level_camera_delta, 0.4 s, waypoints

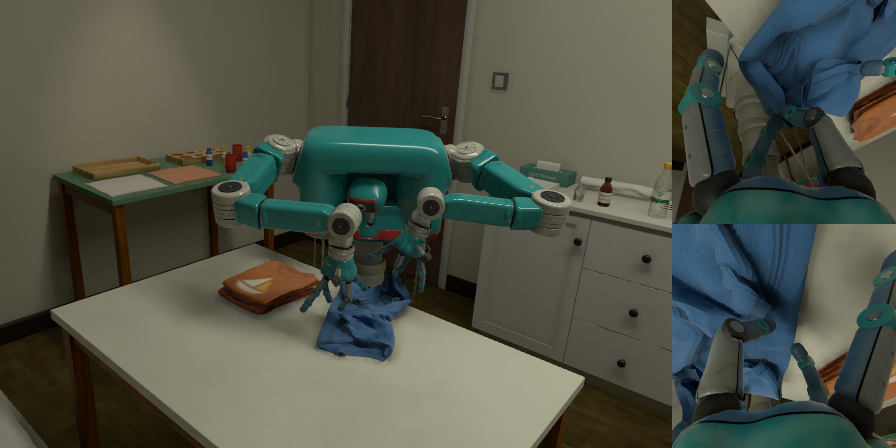R 17 605 1160, -7 100 6, -64 -10 76, 27, tips 0 -21 123, 97 0 108, 0 20 123, -96 0 109. L 175 583 1283, -33 94 7, -45 -9 -89, 0, tips 0 4 123, 76 0 121, 0 -8 121, -85 0 118. Base. Camera 655, 1 33 94, 100 -3 0

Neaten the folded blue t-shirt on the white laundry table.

R520447488491552495502t500500500i500500500m500501500r499500500 L500500500t500477483i500500500m500527479r499500500
